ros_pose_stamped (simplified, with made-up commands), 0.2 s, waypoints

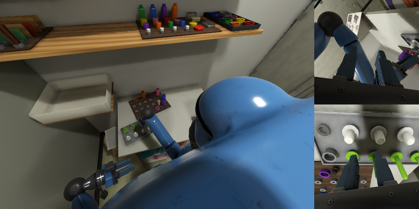R 444 -205 903, 25 1 -97, -6 100 0, 31. L 241 10 1021, -17 -92 -36, 87 3 -50, 36. Base. Head -38 52. Camera 88 -47 1638, 48 -38 -79, -62 -78 0
right_pose: {position: {x: 0.4437, y: -0.2051, z: 0.9029}, orientation: {x: -0.028, y: 0.991, z: 0.004, w: 0.129}}
right_gripper: {position: 0.0305}
left_pose: {position: {x: 0.2413, y: 0.0101, z: 1.0210}, orientation: {x: 0.464, y: 0.683, z: -0.518, w: 0.224}}
left_gripper: {position: 0.0358}
base: {forward: 0.0000, left: 0.0000, turn_left: 0.000}
head: {pan: -0.669, tilt: 0.913}

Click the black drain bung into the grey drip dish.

right_pose: {position: {x: 0.5024, y: -0.0986, z: 0.9429}, orientation: {x: -0.028, y: 0.992, z: 0.004, w: 0.126}}
left_pose: {position: {x: 0.2419, y: 0.0095, z: 1.0204}, orientation: {x: 0.464, y: 0.683, z: -0.518, w: 0.224}}
base: {forward: 0.0000, left: -0.0001, turn_left: 0.000}
